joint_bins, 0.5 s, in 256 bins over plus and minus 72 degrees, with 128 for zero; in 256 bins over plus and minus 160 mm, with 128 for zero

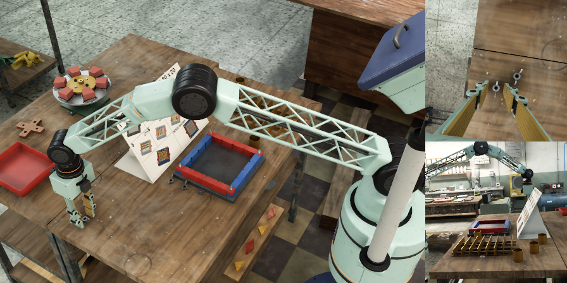R joints -28 63 62 0 56 26, 917 483 25, -1 0 -100, 3 -100 0, 46. Torso joints 165. Base. Camera -54 1171 1403, 39 -62 -68, -85 -53 0

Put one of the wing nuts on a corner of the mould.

128 128 128 127 128 129 13 128 128 128 128
